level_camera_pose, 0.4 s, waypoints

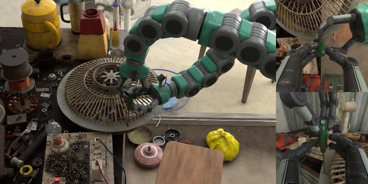R 4 981 1016, -87 -3 -49, -49 -3 87, 31, tips 0 -24 145, 12 24 147, -12 24 147. L 0 938 1012, -8 100 2, 100 8 -4, 12, tips 0 15 144, 12 -15 147, -12 -13 146. Camera 1163, 2 67 74, 100 -3 0
R501745504413497451451497587031t500500500i500500500m500500500 L500735503492600502600508496012t500500500i500500500m500500500

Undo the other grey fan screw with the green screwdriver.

Rt500499499i500501500m500501500 L500735503493600499562505578000t500474486i500523490m500521490
